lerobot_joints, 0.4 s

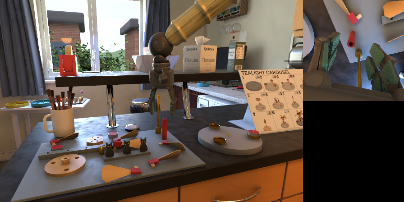R joints 147 46 6 102 121 55 -85, 689 -535 131, -1 -7 -100, 97 22 -3, 62. Torso joints 710. Base. Camera 390 101 311, 47 -86 -21, -88 -48 0
{"j1.pos": 146.6, "j2.pos": 46.3, "j3.pos": 5.6, "j4.pos": 101.6, "j5.pos": 121.2, "j6.pos": 55.4, "j7.pos": -85.1, "grip.pos": 55, "t1.pos": 710.4, "forward.pos": 0.0, "left.pos": 0.0, "turn_left.pos": 0.0}

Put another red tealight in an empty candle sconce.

{"j1.pos": 133.6, "j2.pos": 43.9, "j3.pos": 18.3, "j4.pos": 92.9, "j5.pos": 117.6, "j6.pos": 52.0, "j7.pos": -110.7, "grip.pos": 55, "t1.pos": 710.1, "forward.pos": 0.0, "left.pos": 0.0, "turn_left.pos": 0.0}
